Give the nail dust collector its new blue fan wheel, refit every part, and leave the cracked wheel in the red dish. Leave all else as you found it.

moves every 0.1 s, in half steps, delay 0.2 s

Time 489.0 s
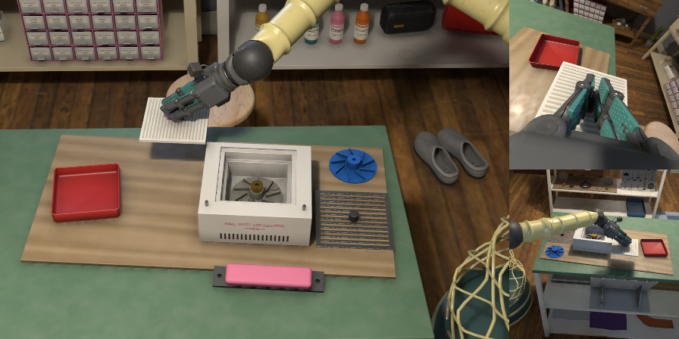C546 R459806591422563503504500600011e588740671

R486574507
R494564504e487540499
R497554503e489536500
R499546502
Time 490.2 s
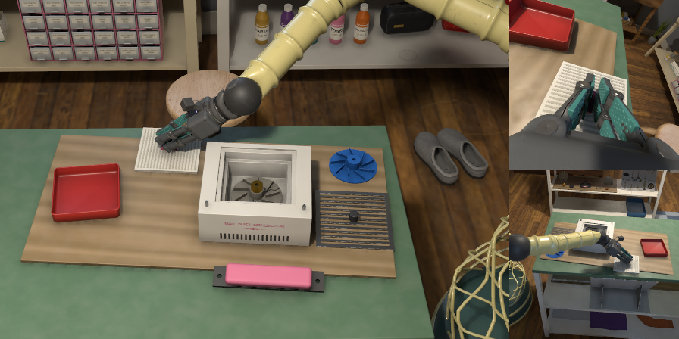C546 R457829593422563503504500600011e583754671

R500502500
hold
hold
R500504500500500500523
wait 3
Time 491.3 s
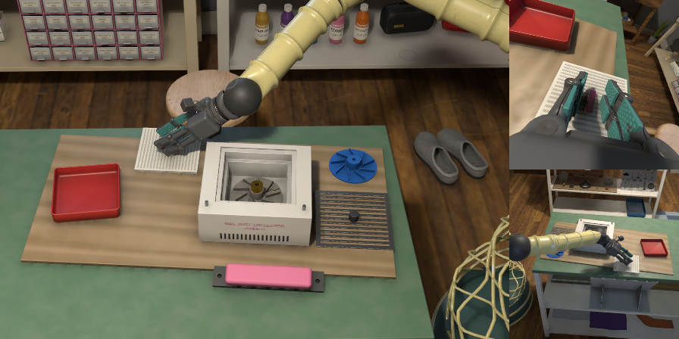C546 R457827593422563503504500600034e583753671

R519434486499526487516
R529442477498532484500
R533452472496534483500
R536460471494534482500
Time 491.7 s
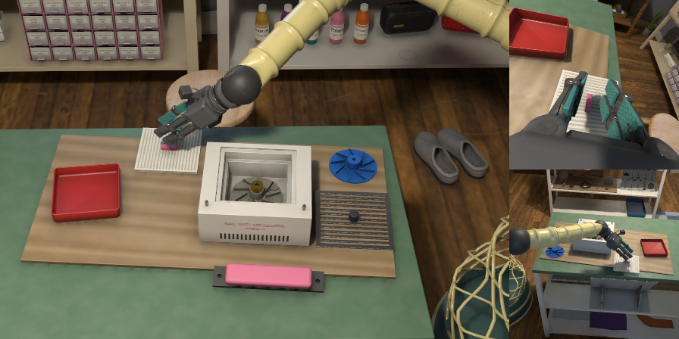C546 R459816591428569513518500598039e583744665

R537468472494534482500
R539474468494534482500
R540478467492534482500
R541484469492534484500
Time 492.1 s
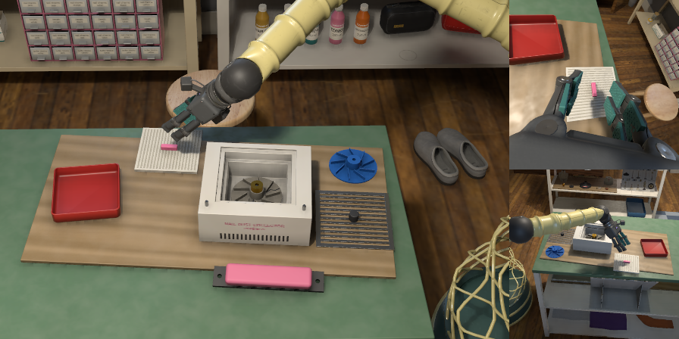C546 R468807584445579527545501589050e581738655

R541488469489534485500
R539492468489534485500
R539494468489534485500
R539498468488534487500
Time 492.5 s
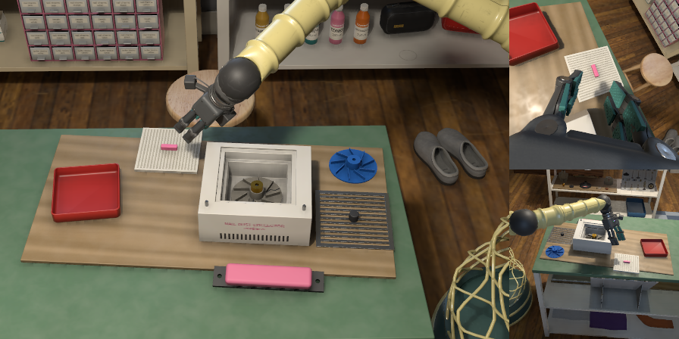C546 R476804579460586532564501577050e579737647

R539498468486534488500
R539500468485534489500
R539502468485534489500
R540502467485534489500
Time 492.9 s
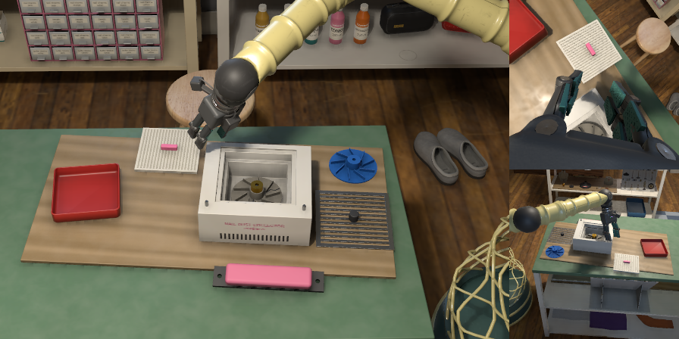C546 R485803572477592531581500558050e577737642

R540500467484534491500
R541500467483532493500e497514507
R542500465483532495500
R543502464481534494500
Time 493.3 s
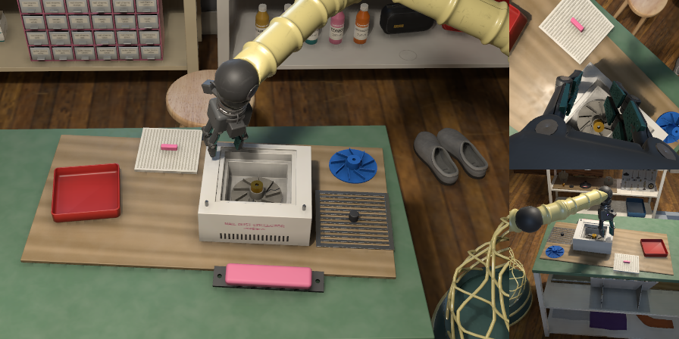C546 R495804563492597523595500532050e577739642

R546504462481534494500
R546508462482532497500
R542520465483532499500
R536536469483530499500
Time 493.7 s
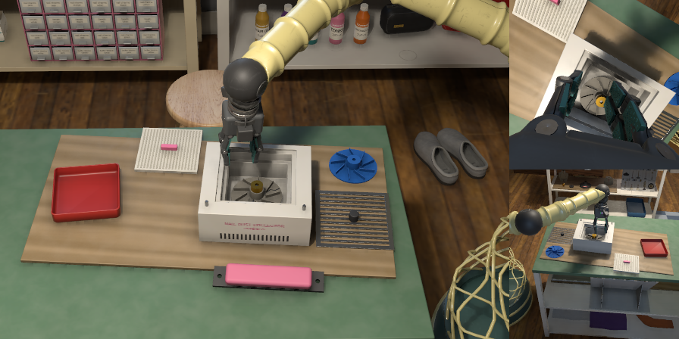C546 R505804555499599511600500507050e577741645

R526540478485524500500
R513534488489516500500
R504522495494508500500
R501510498
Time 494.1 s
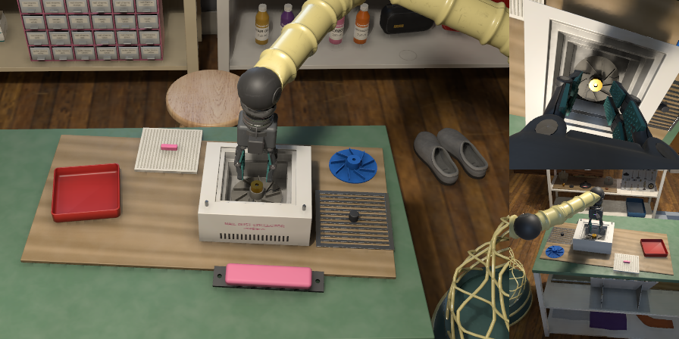C546 R510811550500600502599501489050e577745649

hold
hold
hold
hold
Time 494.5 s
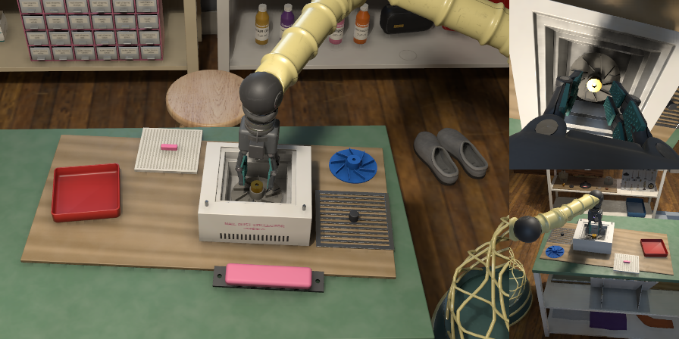C546 R510813550500600500599500487050e577745650

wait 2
R501508498500504500492
R501516498500508500500
R500524500500506500500
R500526500
R500522500500502500500
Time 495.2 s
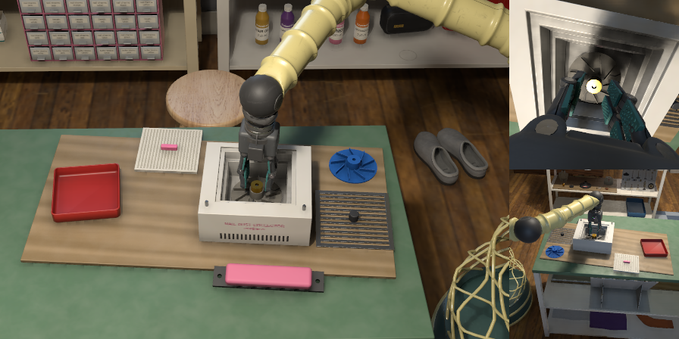C546 R510816550500600500599500483042e576747650

R501512498
R501504498
hold
R500500500500500500473
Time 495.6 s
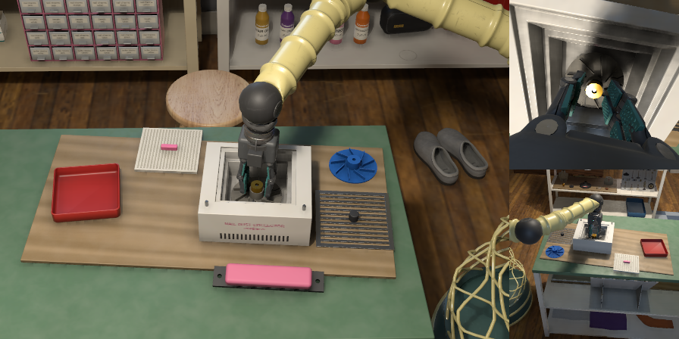C546 R511820550500600500598500483042e576748650

hold
hold
R500500500
hold
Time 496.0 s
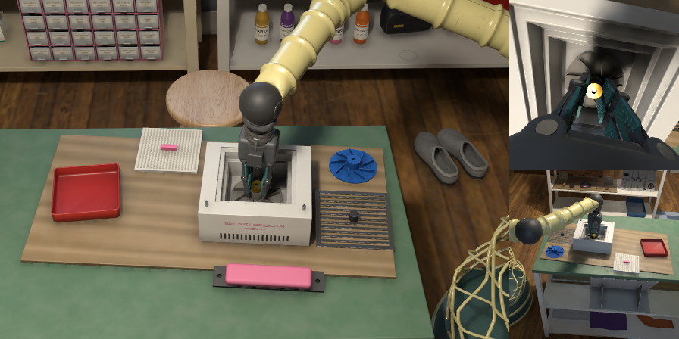C546 R511820550500600500599500483023e576748650

hold
R501500498500458500500e498516506
R501500498500414500500
R501500498500398500500
R501500498500396500500
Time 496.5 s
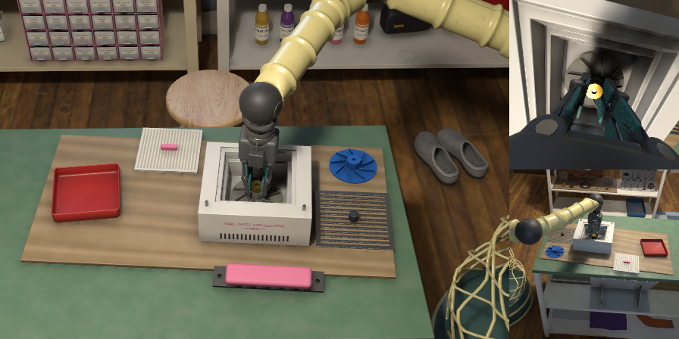C546 R511820550500600500600500504023e576750650

R501500498503398499500e497520503
R501500498503400499500
R501500498501398498500
R501500498501398498500e497520503
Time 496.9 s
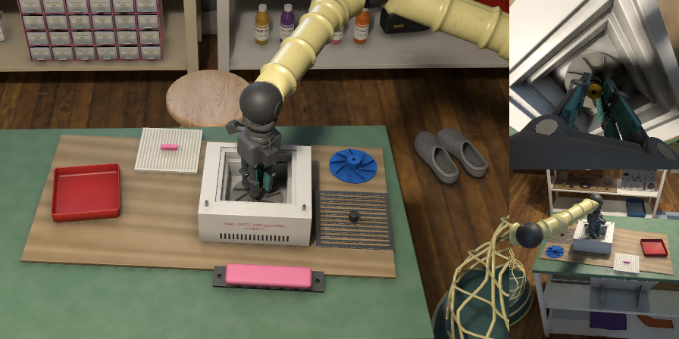C546 R511820550500600500568500573023e575754651

R501500498503398499500
R501500498503398499500
R501500498503398499500e497518501
R501500498503398499500
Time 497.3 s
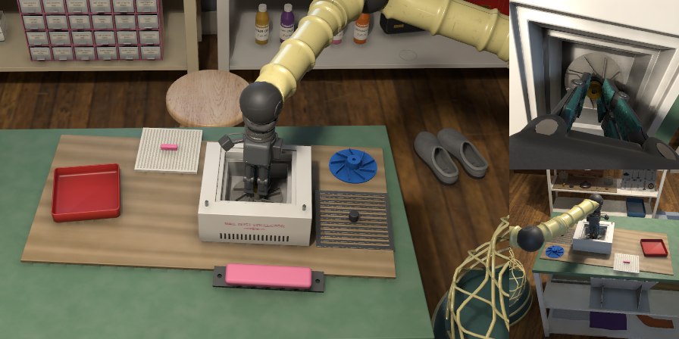C546 R511820550500600500497500600023e575757652

R501500498503398499500
R501500498503398499500
R501500498501400498500e499512502
R501500498500400500500
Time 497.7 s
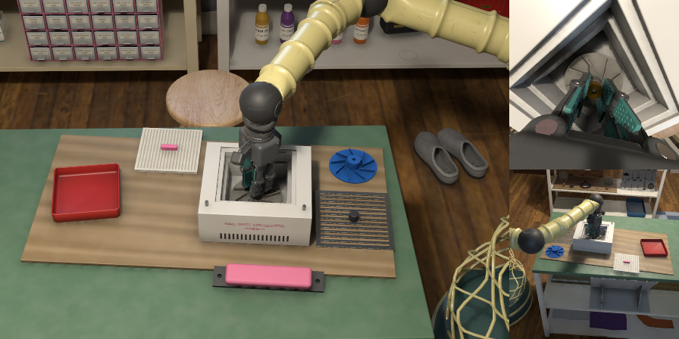C546 R511820550500600500427500569023e574760652

R501498498502398501490e496516498
R501498498503398499500
R501498498503398499500
R501498498500398500500
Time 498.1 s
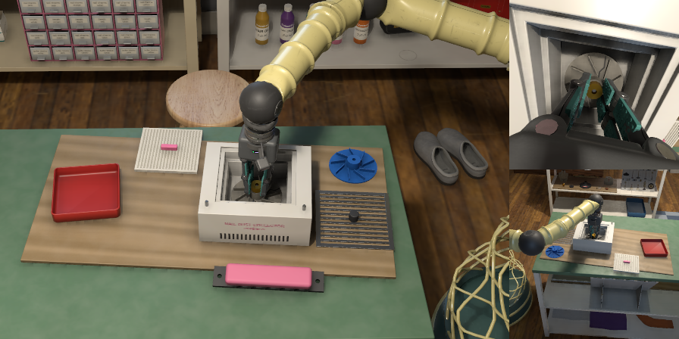C546 R511820550500600500400500498023e574763652

R501498498501400498500e498512499
R501498498503400499500
R501498498503398499500
R501498498503398499500
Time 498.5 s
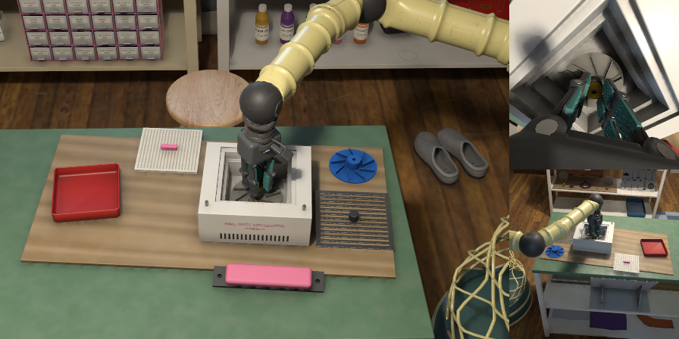C546 R511820550500600500430500429023e573765652

R501498498503400499500e497514497
R501498498503400499500
R501498498503398499500
R501498498503398499500
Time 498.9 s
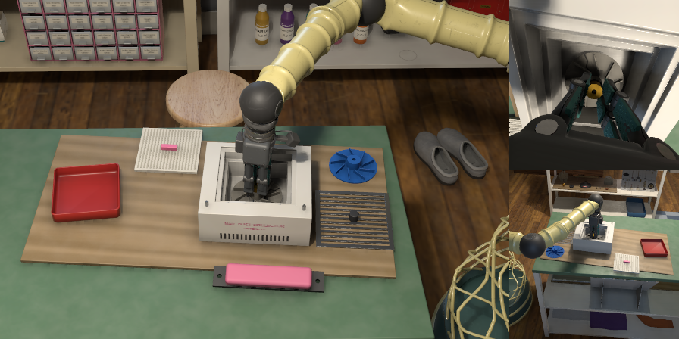C546 R511820550500600500510500400023e573767653

R501498498503400499500
R501498498502426501500e497510497
R501498498502468501500
hold
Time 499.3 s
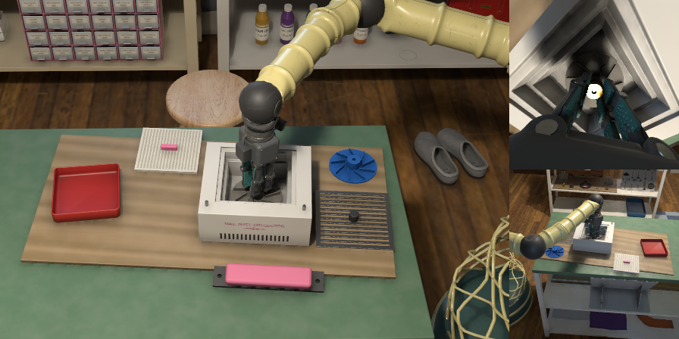C546 R511820550500600500571499430023e573769652

hold
R501498498500500500515
hold
hold
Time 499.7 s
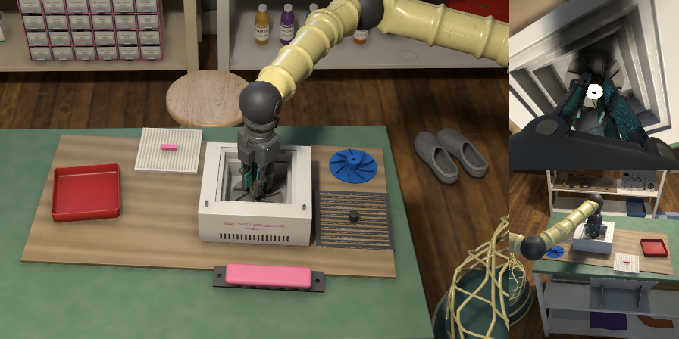C546 R511820550500600500573499432023e573769652

R500500500
R500500500502510501500
R500500500500546500500
R500500500499582502500
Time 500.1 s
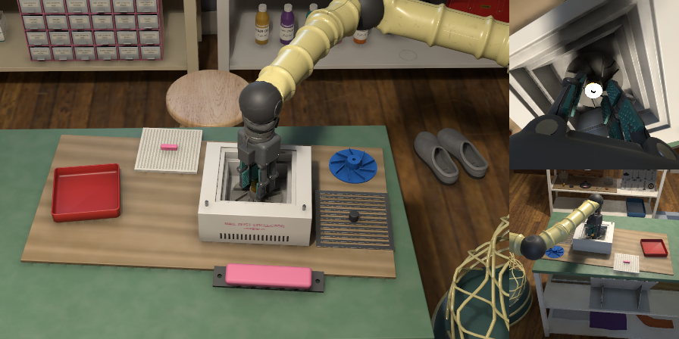C546 R511819550500600500573500431038e573769652

R499500502499596502500
R500500500497600501500
R501498498497600501500e499498497
R500498500498598499500
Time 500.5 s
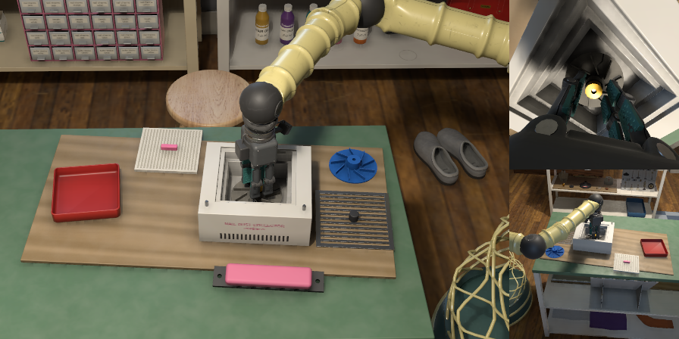C546 R510820550500600500520500402038e573766652

R500500500498598499500
R500500500500600500500
R503500499499598502500
R501500498497598501500e506462500
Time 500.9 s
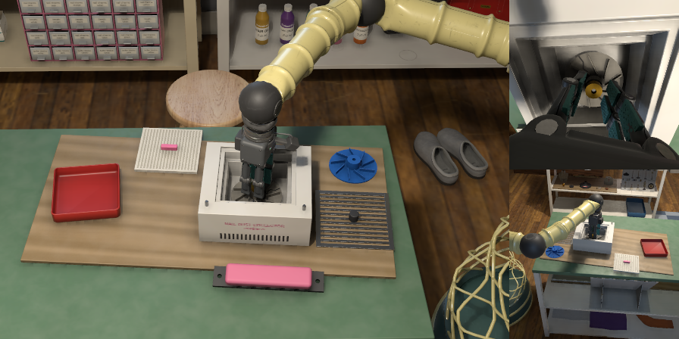C546 R510820550500600500439500421038e573765652

R500500500498600499500e515410491
R500496500500602500500e518396483
R500494500499602502500
R502500501497602501500
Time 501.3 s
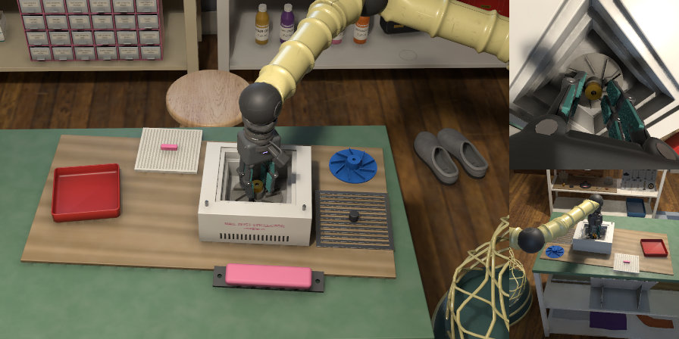C546 R510820550500600500403500476038e576749650

R499502502497604501500
R501498498497602501500
R501496498499604502500
R502500501500602500500
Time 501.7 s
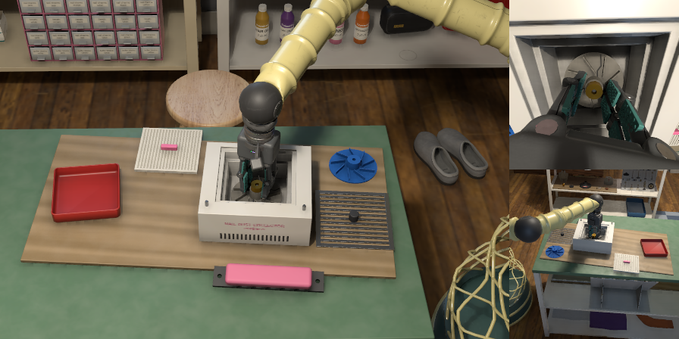C546 R510819550500600500421500561038e577743649

R500500500498604499500
R500498500497602501500
R500498500499602502500
R501498498500604500500
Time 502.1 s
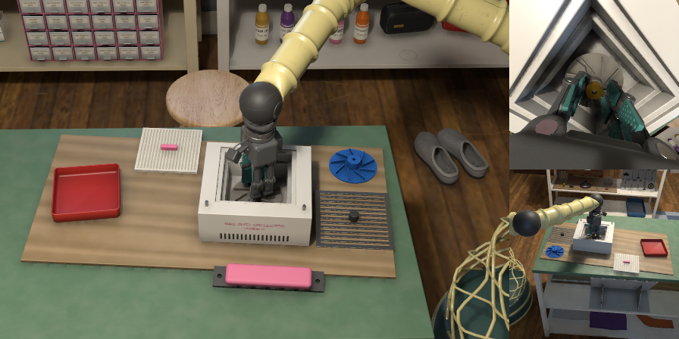C546 R511820550500600500478500598038e578737646

R501500498497604501500
R500500500499580502500
R501498503500536500500
R500498500500508500500
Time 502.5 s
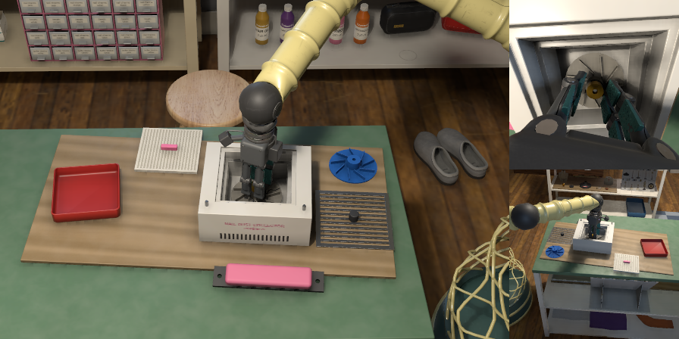C546 R511820550500600500557500582038e580731643

R500500500
R500500500500498500477
hold
R500500500500500500500
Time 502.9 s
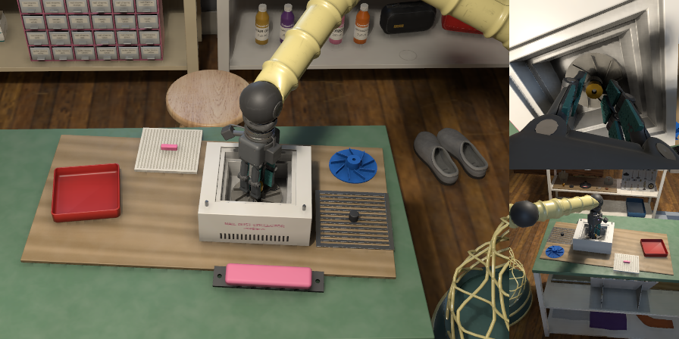C546 R511819550500600500560500580038e580731643

hold
R500500500500476500500
R501500498500434500500
R501500498500406500500
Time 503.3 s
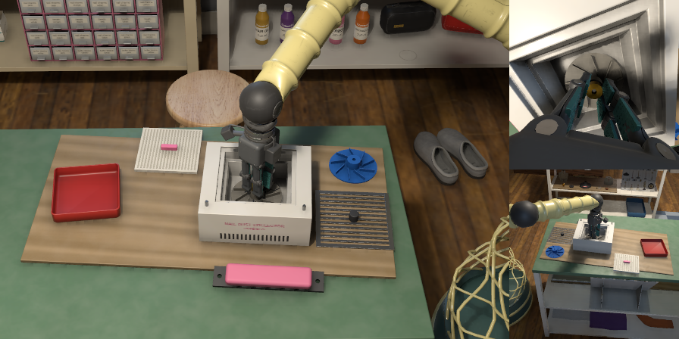C546 R511819550500600500554500584023e580731644

R501500498503398499500
R501500498503396499500
R501500498503396499500
R501498498503398499500
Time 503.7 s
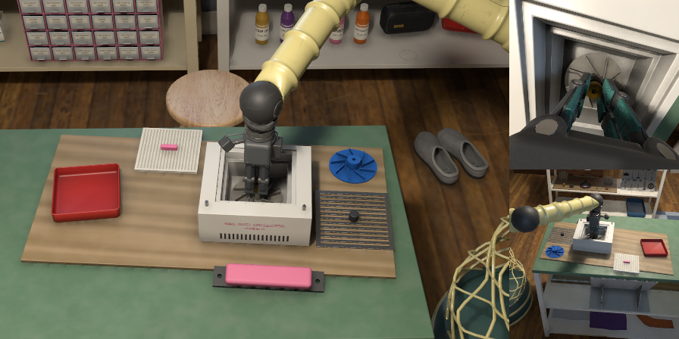C546 R511819550500600500481500598023e579737647

R501498498501398498500
R501498498500396500500
R501498498502396501500
R501498498503398499500
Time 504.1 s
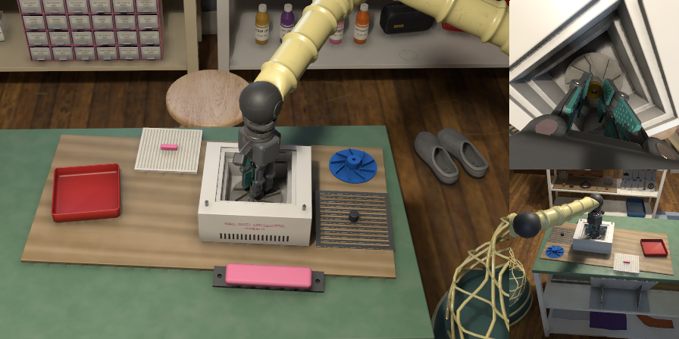C546 R511819550500600500422500563023e577743649

R501498498503398499500
R501498498501396498500e495528507
R501498498501398498500
R501498498501400498500
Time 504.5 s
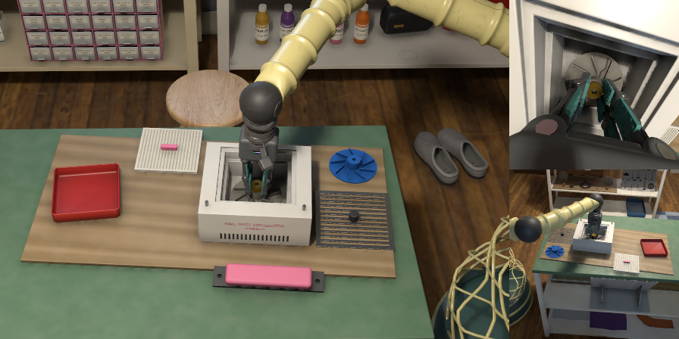C546 R511819550500600500402500479023e576748650

R501498498501400498500e493534506
R501498498503400499500
R501498498503402499500e495526502
R501498498503402499500
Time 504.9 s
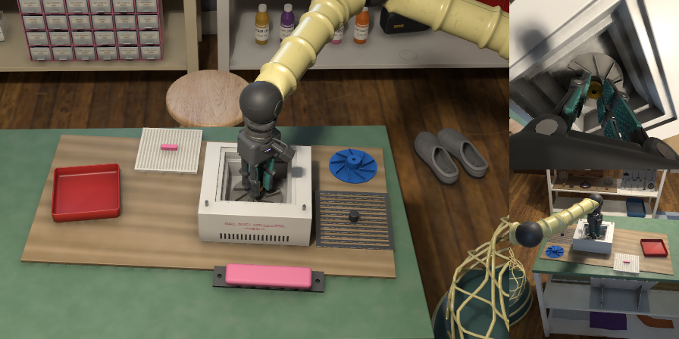C546 R511819550500600500437500422023e575754651

R501498498501402498500
R501498498503400499500
R501498498503402499500
R501498498503402499500
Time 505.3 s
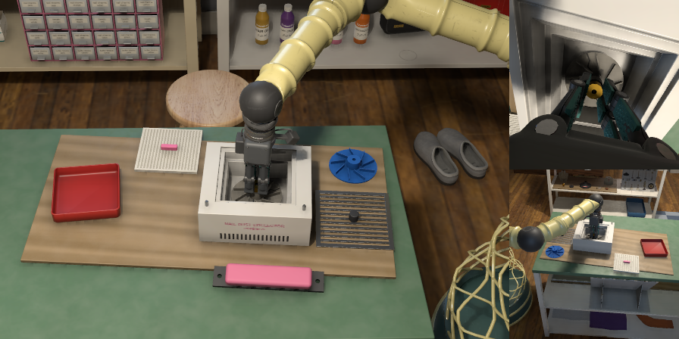C546 R511819550500600500508500400023e574758652

R501498498502406501500
R501498498500440500500e498510499
R501498498500478500500
hold
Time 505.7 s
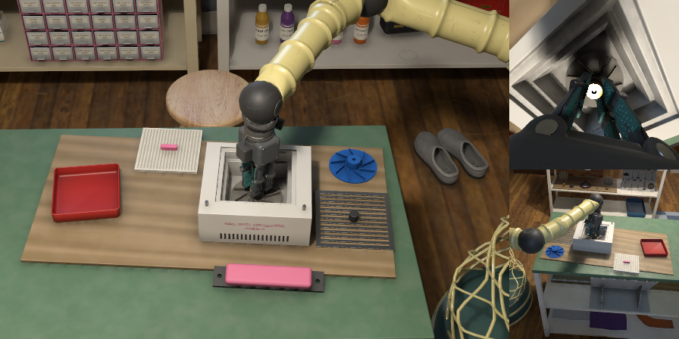C546 R511819550500600500572500431023e574760652

hold
R501500498500500500515
hold
hold
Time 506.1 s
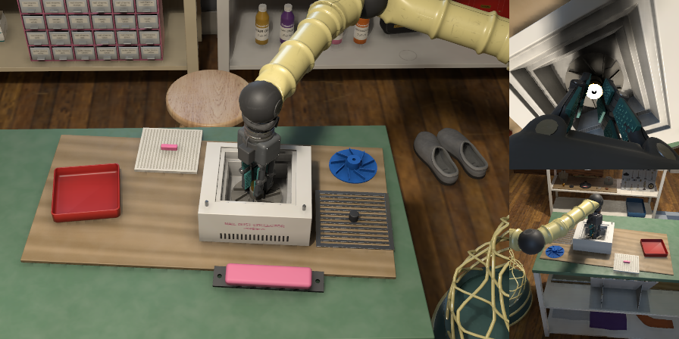C546 R511819550500600500574500432023e574760652

hold
R500498500500506500500
R500498500500540500500e502482496
R500500500500578500500e507456494
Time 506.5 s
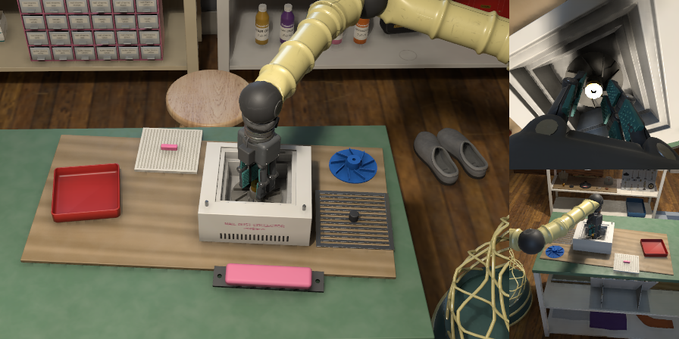C546 R511819550500600500573500431038e574760652

R500500500499594502500
R500498500499598502500
R500500500498600499500
R500500500498598499500
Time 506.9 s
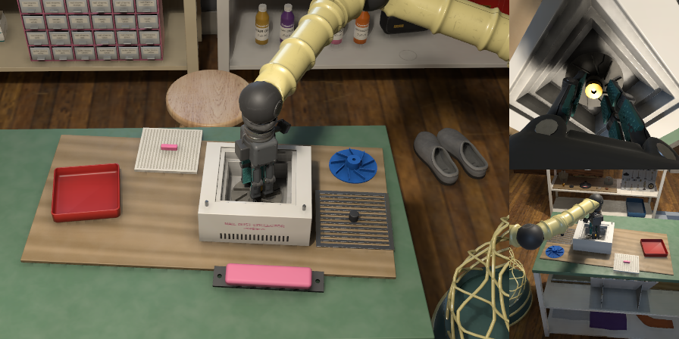C546 R511819550500600500524500403038e575753651

R501498498499598502500
R502498501499598502500
R502500501497600501500
R500500500498602499500
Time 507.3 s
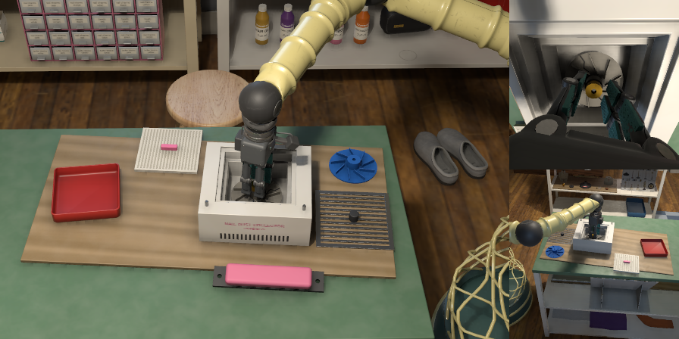C546 R511819550500600500442500418038e576748650

R501500498498602499500
R501498498499602502500
R500498500499604502500
R500500500498604499500
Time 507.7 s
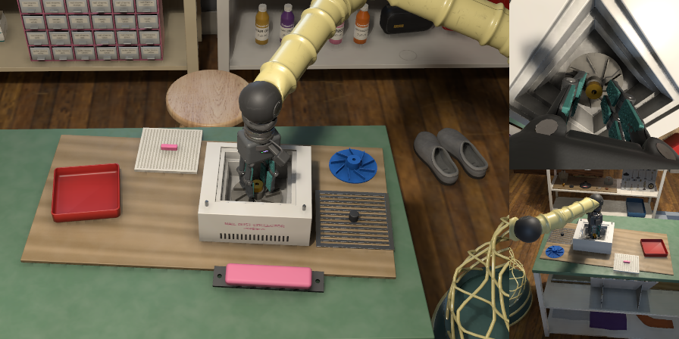C546 R511819550500600500404500473038e577743649

R500498500497604501500
R500498500499604502500
R500498500500602500500
R501500498498602499500
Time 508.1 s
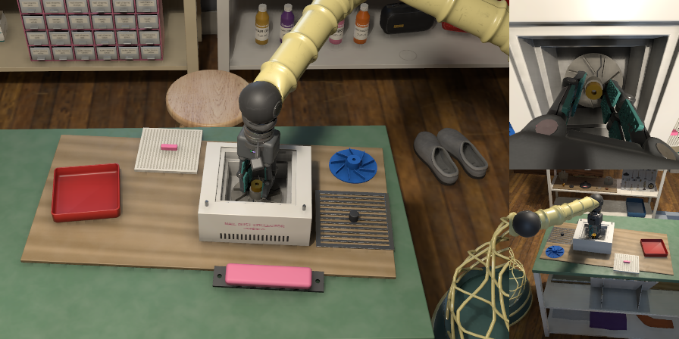C546 R511819550500600500419500559038e579737646

R500500500497604501500
R500498500499604502500
R502498501500604500500
R500500500499604502500
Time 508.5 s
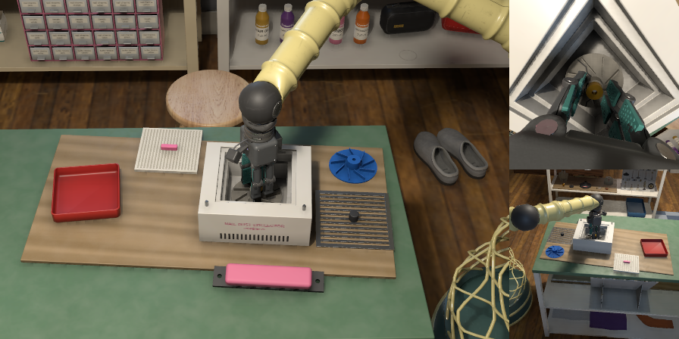C546 R510819550500600500476500597038e580731643

R500500500499604502500
R501498498498582499500
R500498500500540500500
hold
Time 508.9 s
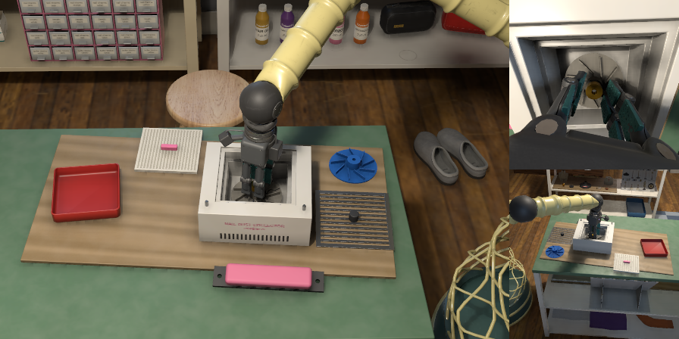C546 R511819550500600500556500583038e582724639

R502500501500500500500
R501500498500500500477
hold
hold
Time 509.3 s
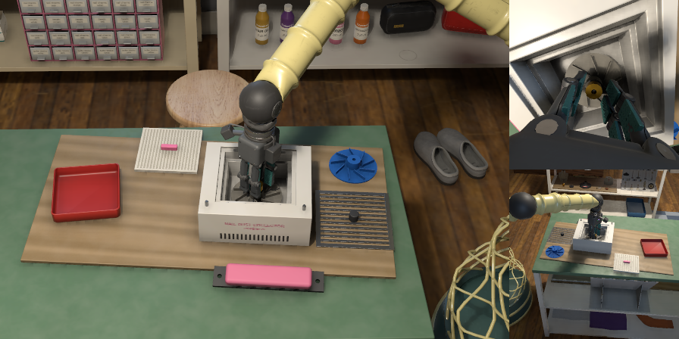C546 R511819550500600500560500580038e583724639

hold
R501500498500480500500
R501500498500438500500
R501500498500406500500
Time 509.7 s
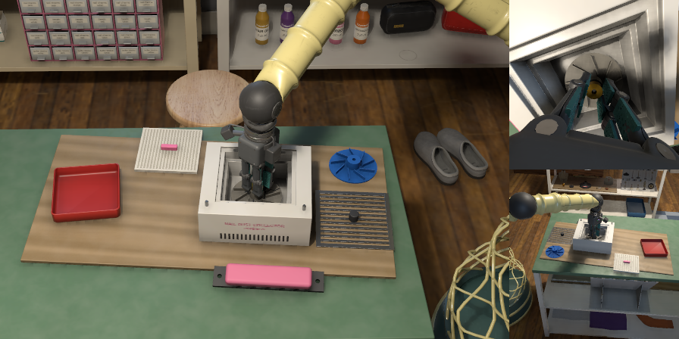C546 R510819550500600500555500584023e582724639

R500500500501398498500
R501500498501396498500
R501500498503396499500
R501498498503396499500
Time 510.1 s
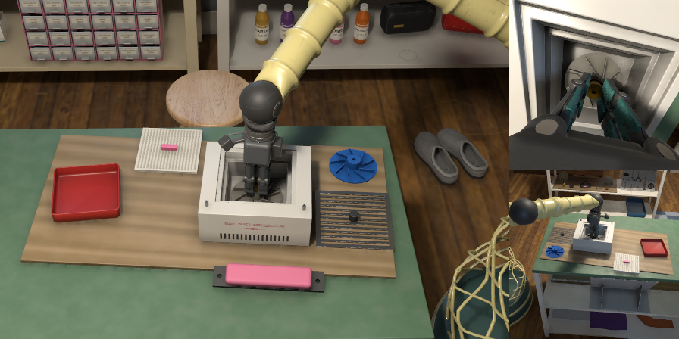C546 R510819550500600500483500599023e580731644

R501500498501396498500
R501498498500394500500
R501498498500396500500
R501498498501396498500
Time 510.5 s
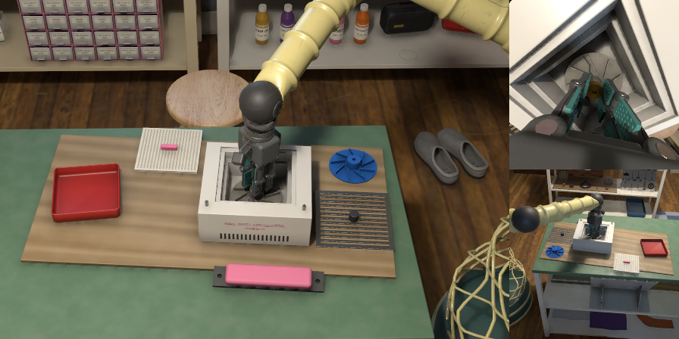C546 R511819550500600500424500565023e578738647

R501498498503396499500
R501498498503398499500
R501498498501398498500
R501498498501396498500
